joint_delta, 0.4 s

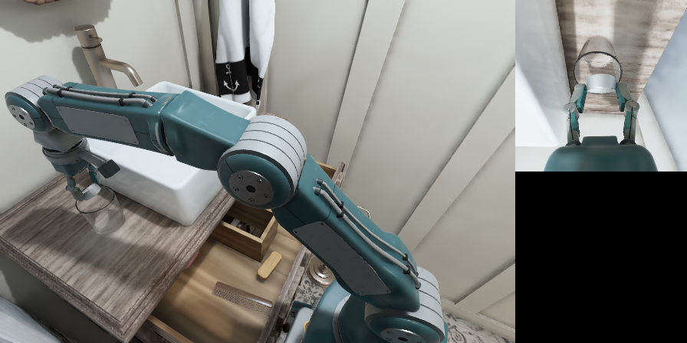R joints -11 40 54 0 80 1, 649 127 376, 9 2 -100, -18 98 0, 37. Camera 159 283 803, 34 -62 -70, -87 -50 2

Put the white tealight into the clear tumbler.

R502556411497532492491
